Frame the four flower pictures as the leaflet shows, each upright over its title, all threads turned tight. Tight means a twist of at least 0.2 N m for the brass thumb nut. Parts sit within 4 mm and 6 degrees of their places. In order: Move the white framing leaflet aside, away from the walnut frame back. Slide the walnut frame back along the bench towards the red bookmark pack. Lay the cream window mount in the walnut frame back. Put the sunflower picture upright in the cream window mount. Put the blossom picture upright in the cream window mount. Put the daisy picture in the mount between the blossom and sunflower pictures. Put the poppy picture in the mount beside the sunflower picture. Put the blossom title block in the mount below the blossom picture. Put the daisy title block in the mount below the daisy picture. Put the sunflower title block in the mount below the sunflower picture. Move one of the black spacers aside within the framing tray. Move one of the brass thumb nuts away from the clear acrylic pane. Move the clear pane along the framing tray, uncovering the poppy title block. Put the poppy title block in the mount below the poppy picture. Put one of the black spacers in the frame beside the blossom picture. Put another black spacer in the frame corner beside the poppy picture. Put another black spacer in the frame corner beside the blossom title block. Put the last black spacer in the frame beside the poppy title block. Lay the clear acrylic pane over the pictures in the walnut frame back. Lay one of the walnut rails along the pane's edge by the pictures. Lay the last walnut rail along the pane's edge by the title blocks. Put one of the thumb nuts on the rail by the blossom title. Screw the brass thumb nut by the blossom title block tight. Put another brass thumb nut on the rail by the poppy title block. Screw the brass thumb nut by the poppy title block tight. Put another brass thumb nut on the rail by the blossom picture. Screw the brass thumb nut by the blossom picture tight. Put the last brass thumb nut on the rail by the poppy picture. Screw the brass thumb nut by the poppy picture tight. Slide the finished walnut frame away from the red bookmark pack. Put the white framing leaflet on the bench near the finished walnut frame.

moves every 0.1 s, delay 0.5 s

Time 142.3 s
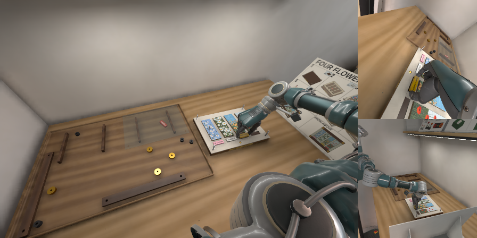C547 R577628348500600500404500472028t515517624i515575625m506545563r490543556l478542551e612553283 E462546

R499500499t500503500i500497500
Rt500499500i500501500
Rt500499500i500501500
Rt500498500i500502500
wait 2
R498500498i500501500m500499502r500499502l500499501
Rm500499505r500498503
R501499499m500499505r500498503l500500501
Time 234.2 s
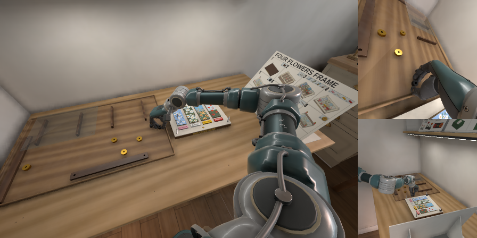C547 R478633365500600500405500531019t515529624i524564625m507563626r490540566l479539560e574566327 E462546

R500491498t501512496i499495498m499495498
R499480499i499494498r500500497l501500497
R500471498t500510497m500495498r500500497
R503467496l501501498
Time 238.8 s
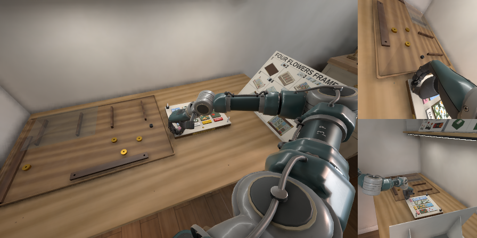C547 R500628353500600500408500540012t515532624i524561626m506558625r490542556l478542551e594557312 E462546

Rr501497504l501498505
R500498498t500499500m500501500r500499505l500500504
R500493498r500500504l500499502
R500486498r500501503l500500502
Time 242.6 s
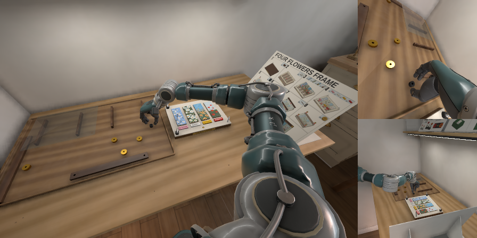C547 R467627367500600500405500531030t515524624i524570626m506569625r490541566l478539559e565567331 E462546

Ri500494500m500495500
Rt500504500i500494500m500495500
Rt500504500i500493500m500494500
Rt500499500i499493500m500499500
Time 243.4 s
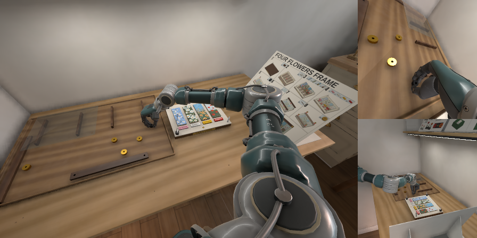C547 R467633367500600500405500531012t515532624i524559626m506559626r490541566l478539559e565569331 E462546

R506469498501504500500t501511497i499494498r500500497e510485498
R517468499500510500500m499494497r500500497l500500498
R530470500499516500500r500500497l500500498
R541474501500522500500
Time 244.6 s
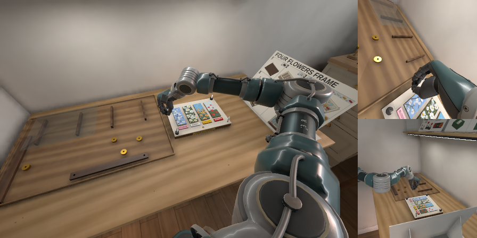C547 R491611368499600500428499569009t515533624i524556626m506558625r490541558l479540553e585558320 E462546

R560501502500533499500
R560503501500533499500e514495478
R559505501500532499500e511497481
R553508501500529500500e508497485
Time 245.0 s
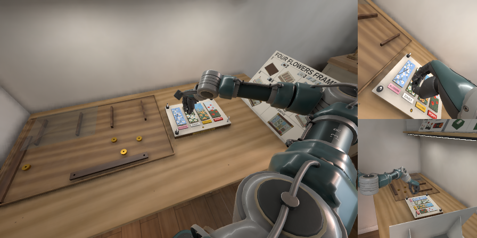C547 R517609369499600500469500595009t515533624i524556626m506558625r490542556l478541552e598554307 E462546

R545510501499525500500e505496490
R533513500499518499500e502499496
R520513500500511499500
R508508500500505499500
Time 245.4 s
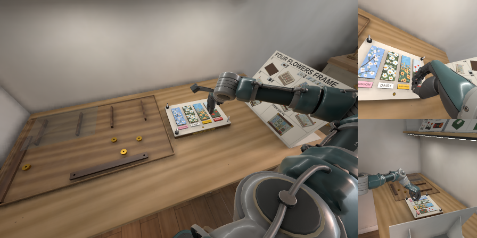C547 R543610370500600501518500598009t515533624i524556626m506558625r490542556l478542551e606550296 E462546

hold
hold
R500499499
hold
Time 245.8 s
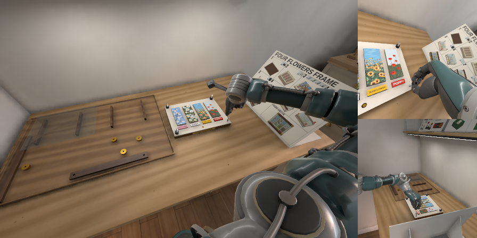C547 R562614371499600500552501585009t515533624i524556626m506558625r490542556l478542551e608549292 E462546

R499502499
R498506500
R499507500
R500505500
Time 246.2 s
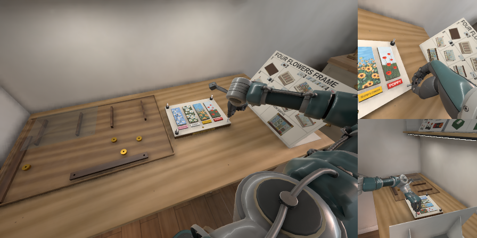C547 R565617371500600500556500583009t515533624i524556626m506558625r490542556l478542551e608549292 E462546

R500504499
R500505499
hold
hold
hold
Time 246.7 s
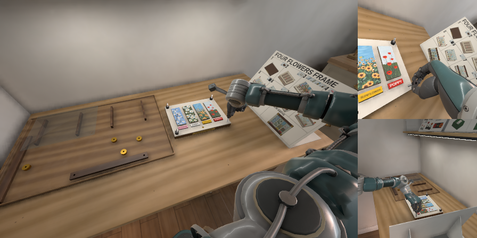C547 R565619371500600500556500583009t515533624i524556626m506558625r490542556l478542551e608549293 E462546

R500505498
R500511498
R500514499
R500513499
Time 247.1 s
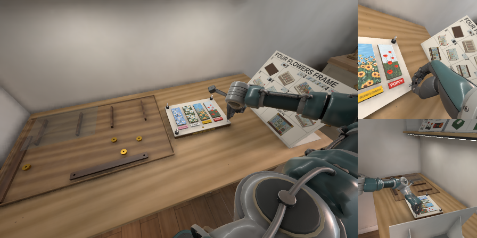C547 R565621371500600500556500583009t515533624i524556626m506558625r490542556l478542551e607549293 E462546

R500509499
R500505499t501508497i499495498m500496498
Rt500503499i499498499m500499499
Rt500499500i500501500m500501500
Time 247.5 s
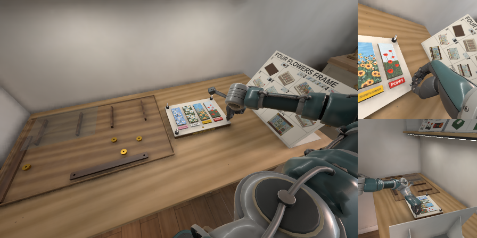C547 R565623371500600500556500583009t515533624i524556626m506558625r490542556l478542551e607549294 E462546

Rt500499500i500502500m500502500
Rt500499500i500502500m500502500
Rt500498500i500503500m500503500
Rt500496500i500504500m500504500
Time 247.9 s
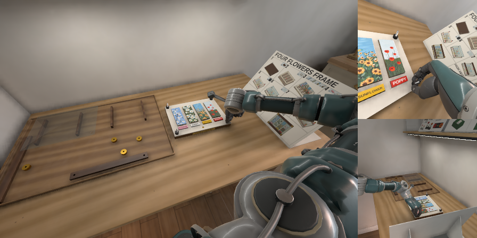C547 R565628371500600500556500583009t515533624i524556626m506558625r490542556l478542551e606550295 E462546

Rt500497500
Rt500499500i500504500m500502500r500500503l501498502
Rt500501500r500499504l500499503
R499498499i499502500m500501500r500500505l501498505
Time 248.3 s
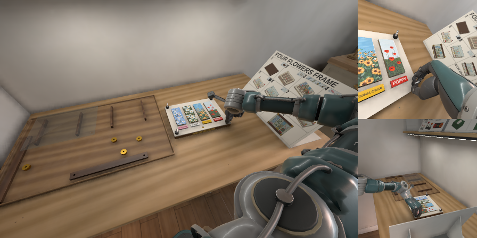C547 R565628371500600500556500583013t515531624i524558626m506560625r490542556l478542551e606550295 E462546

R499493499t500501500r500500504l500500504
R499486499r500500503l500500502
R500483499r500500502l500500502
R500482499r500500502
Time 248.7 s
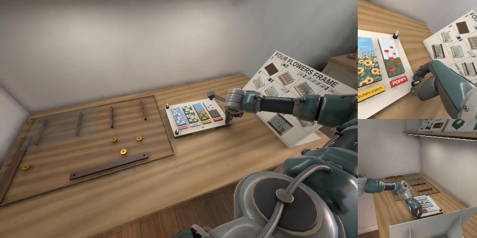C547 R565628371500600500556500583020t515528624i524562626m506563625r490542556l478542551e606550295 E462546

R500483499
R499484499l501500501
R499490499r500499501l501500501
hold
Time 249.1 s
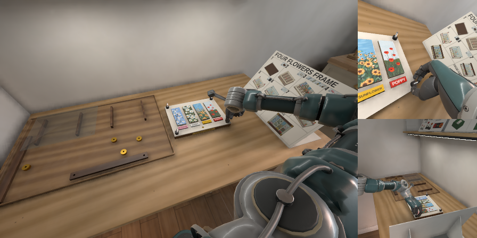C547 R565625371500600500556500583021t515529624i523565626m506564625r490542562l478540557e607549294 E462546

Rr500499501l500499501
Rr500499501
R500498498
R500493498
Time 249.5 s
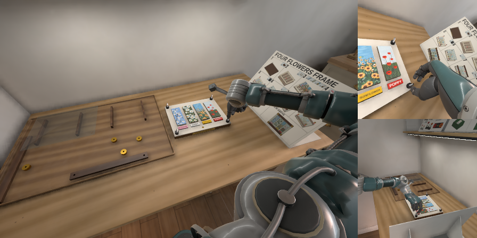C547 R565618371500600500556500583020t515529624i523565626m506564625r490542564l478540558e608549292 E462546

R499487499
R499484499
R500485499
R500491499
hold
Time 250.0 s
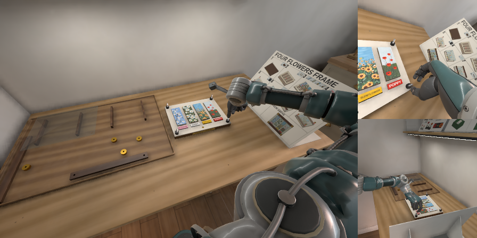C547 R565617371500600500556500583020t515529624i523565626m506564625r490540566l478539560e608549292 E462546

hold
hold
hold
hold
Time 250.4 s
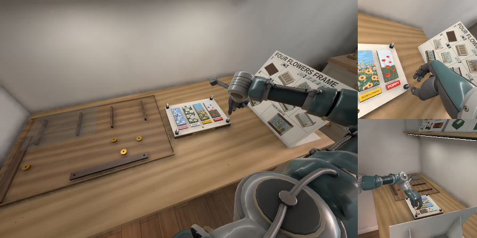C547 R565612371500600500556500583020t515529624i523565626m506564625r490540566l478539560e608548291 E462546

Rt500496501i500506501m500502501r500500501
Rt500484503i500519503m500513503r500498512l501499504
Rt500470501i499530501m499528502r498512541l501501526
Rt500467498i498529498m498532500r496544553l497524546
Rt500475496i498521496m498522499r497567537l492559537
Rm499515498r500552512l493561513
Rm499508498r502521499l497535497
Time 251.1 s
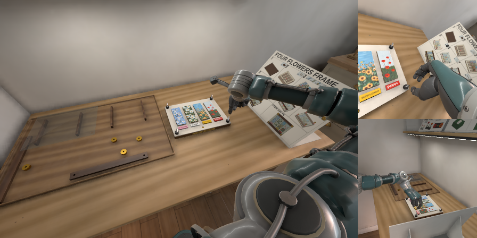C547 R565611371500600500556500583021t515529624i523565626m506565625r490540566l478539560e608548291 E462546

Rr501507499l500512496
B501501501
Rl500504498 B505504509
B512511525
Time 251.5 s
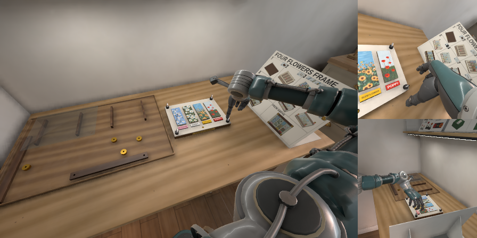C547 R565611371500600500556500583092t515493624i522601626m505598627r486581623l475565608e608548291 E462546

B520518542
B527525556
B532529565
B533530568
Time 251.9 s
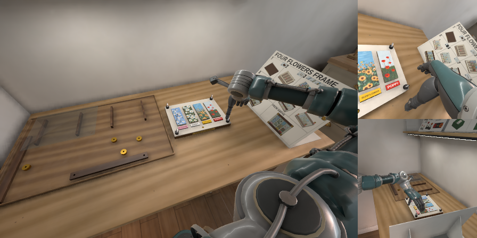C547 R565611371500600500556500583096t515488623i521605625m504606625r488606622l472602604e608548291 E462546

B531529565
B527525556
B521519544
B513512528
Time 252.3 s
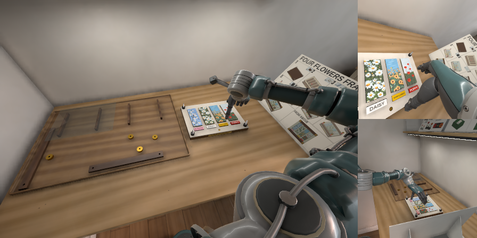C547 R564611371500600500556500583096t515488623i521605625m504606625r488607622l472604602e607548291 E462546

hold
hold
hold
hold
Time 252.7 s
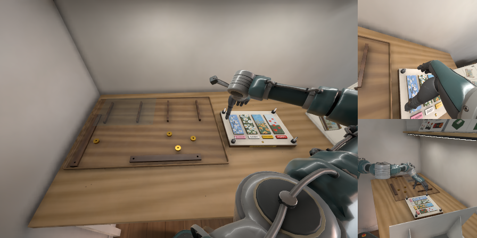C547 R565611371500600500556500583096t515488623i521605625m504606625r488607622l472604602e609548291 E462546

hold
hold
hold
hold
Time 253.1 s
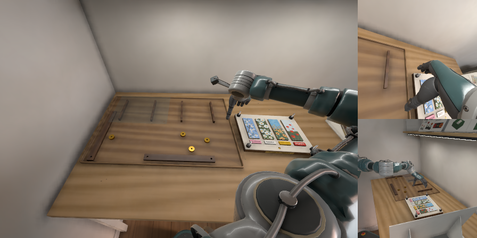C547 R566610371500600500556500583096t515488623i521605625m504606625r488607622l472604602e610548290 E462546

R498499499500498500500t500501500i500499500m500499500
R489499499499490501500t500506502i500494501m500494500r500494500l500496502
R478499498497481502500t500511501i500489500m500488500r500488500l500491504
R468499498496472502500t500515501i500493499m500488500
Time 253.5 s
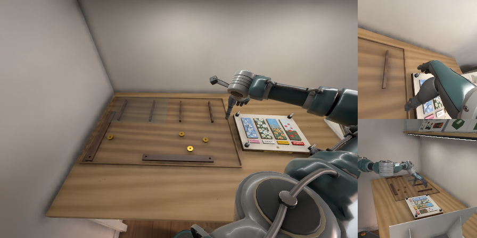C547 R565611371500600500556500583096t515488623i521605625m504606625r488607622l472604602e608548291 E462546

R461499498495466502500i500495498m500488500r500490499l500496502
R458499498494463501500t500510499i500493499m500488500r500489500l501494503
R456500498494461500500t500511500i500488500m500488500r500489500l501489503
R454500498494460500500t500512500i500487500m500488500r500488500l500485502
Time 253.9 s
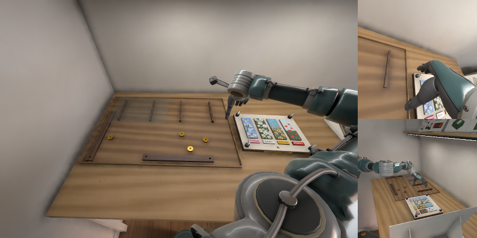C547 R563611371500600499551501586096t515490623i521600626m504604625r488605622l472603603e608548291 E462546

R454499498494460499500t500512500i500487500m500488500r500488500l500487500
R454499498494460498500t500510500i500488500m500488500r500488500l500489500
R454500497495460497500t500509500i500490500m500495500r500489500l500489500
R454499496496459496500t500507500i500495500m500495500r500495500l500495500
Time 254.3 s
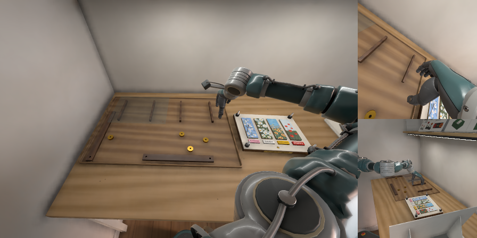C547 R548611371500600491506509599068t515506624i521590625m504588625r488589622l472595607e607549294 E462546

R455499496496459495500t500503500i500497500r500497500l500496500
R455499496497460494500i500499500m500499500e461511535
R454499496498460494500t501505499i500496500m500498500e456507534
R454499495499460494500t500501500i500499500m500499500
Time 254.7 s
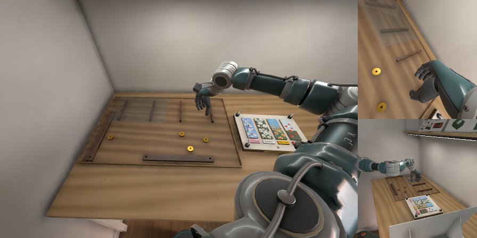C547 R531611370508598484456518588040t515519624i521574625m504574625r488576622l472578609e600552305 E462546

R455500494499460493500t500505499i500498499m500498499
R456499494501460493500t500499500i500502500m501500500
R456499494502460494500m500501500
R457500494502460494500m500500501e449501516
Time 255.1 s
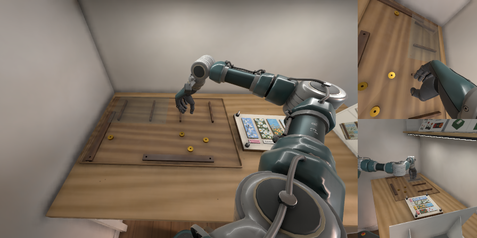C547 R510611369526596488413529540026t515526624i521567625m504567625r488568622l472569609e585558320 E462546

R457500494503460494500e448498513
R457500494505460495500e451498509
R458503494505460496500e454501505
R459507495506460496500e456503502
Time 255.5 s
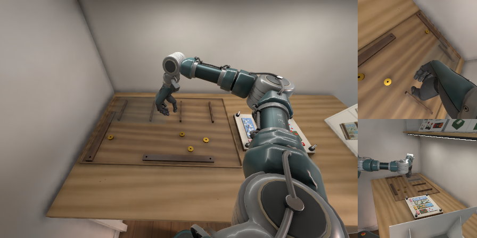C547 R491611368537592507409538485021t515530624i521565625m504566625r488567622l472569609e565561332 E462546

R459512495506461497500e458502500
R464517495506465498500
R471520496505471499500
R482520497503481499500
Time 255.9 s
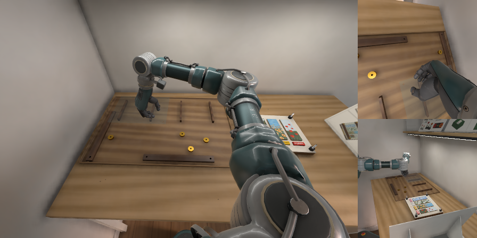C547 R472611367533588533436547439024t515528624i521566625m504566626r488567622l472569609e543560338 E462546

R490518498502490500500
R496510498
hold
R500499498500499500500
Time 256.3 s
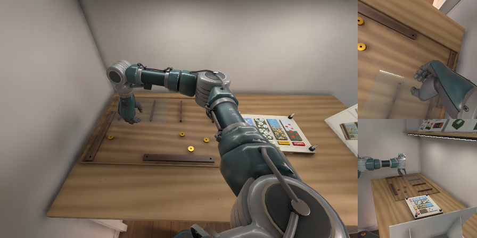C547 R454616366513584553480555419024t515528624i521567625m504566626r488567622l472569609e526561338 E462546

hold
R500500499500500500500
R500502500
R501511502
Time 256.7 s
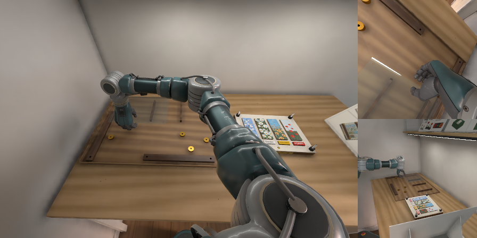C547 R449623366503582558496558418024t515528624i521567625m504566626r488567622l472569609e521565337 E462546

R501520505
R501518508
R500510509
R500505508
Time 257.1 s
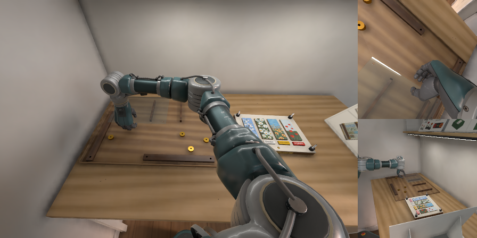C547 R448623366503582557497558418024t515528624i521567625m504566626r488567622l472569609e521565337 E462546

R500502508
R501501509501501500500
R501500508503501500500m500502499
R501498504511500500500
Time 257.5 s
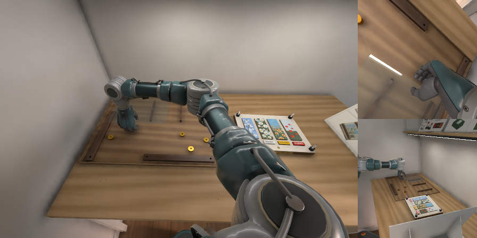C547 R449630368503582557497557418024t515528624i521567625m504566626r488567622l472569609e520568336 E462546

R501495499518500499500m500503500
R501493496521500499500
R500492496521500499500m500502501e504491502
R500493502517500499500m500500501r500499500
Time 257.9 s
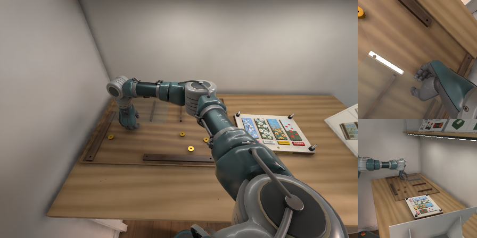C547 R449631373503582557496557418023t515528624i521566625m504565625r488567622l472569609e519568336 E462546

R500494506514500500500
R500493502519500499500m500499500
R500490495525500499500t500501500i500497500m500497500l500497500
R499492493519500500500t500504500i500495500m500494500l500495500
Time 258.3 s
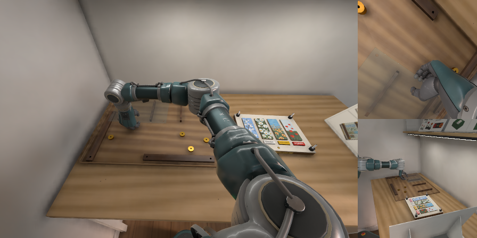C547 R449629374504568573497574432024t515528624i521567625m504567625r488568622l472569609e522567337 E462546

R499496496i500495500l500495500
Ri500500499m500500499l500495500
Rt500503500i500502500l500495500
Rl500495500
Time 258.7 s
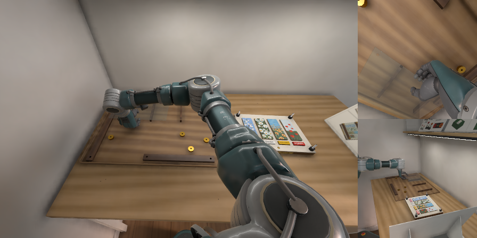C547 R449625376505546589498589454024t515528624i521567625m504567626r488568622l472569609e522564337 E462546

Rt500503500l500495500
Rt499503500l501500500
Rt499503500
Rt500503500
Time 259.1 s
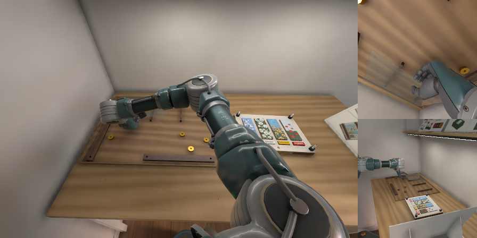C547 R449623375505531595498595469017t515531624i521563626m504563626r488567622l472564609e521564337 E462546

Rt500503500
Rt500503500l500499500
Rt500503500
Rt500503500
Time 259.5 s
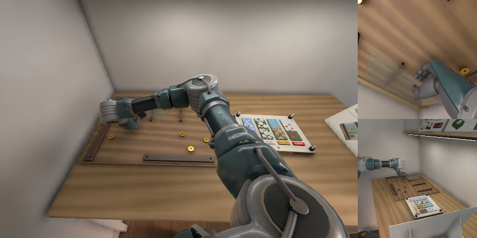C547 R449623375505531595498595469015t515534624i521565626m504565625r488567622l472559610e521564337 E462546

Rt500503500
Rt500503500
Rt500502499i500497499m500499500r500499500l500501499
Rt501513495i499490498m500495499r500497499l500500499
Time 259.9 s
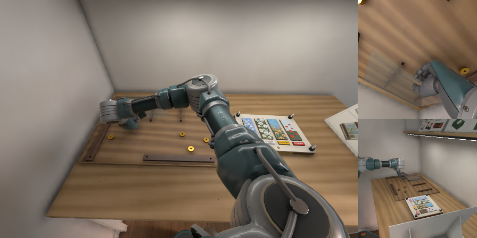C547 R449623375505531595498595469012t515538624i521565626m504565625r488567622l473561610e521564337 E462546

Rt503524488i499484495m500492497r500496499l500499500
Rt504528483i499482493m500491496r500495499l500499500
Rt504525485l500499500
Rt504524486i499482493m501492497r500496499l500498500
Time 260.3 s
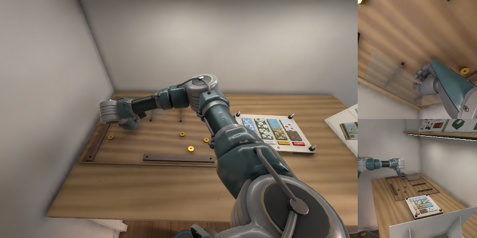C547 R449623375505531595498595469008t515542624i521565626m504565625r488567622l473560610e521564337 E462546

Rl500499500
Ri500482493
hold
hold
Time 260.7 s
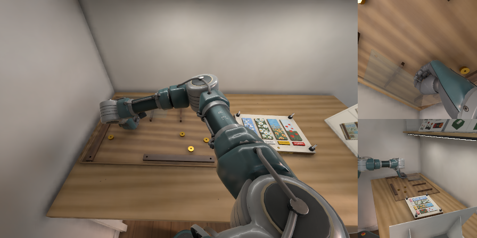C547 R449623375505531595498595469000t515550621i520561625m504562624r488563621l473560609e521564337 E462546

hold
R501499499
hold
hold
hold
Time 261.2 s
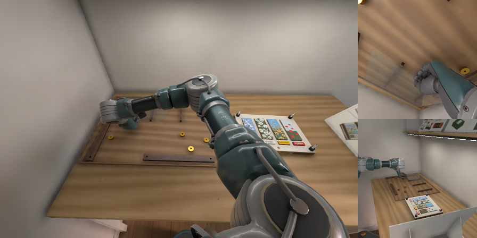C547 R449623375505531595498595469000t516549621i521561625m505562624r488563621l473559609e521564337 E462546

R501496496509500499500
R500492493518500499500
R499490491520500499500
R499489491519500499500
R500489491518500499500
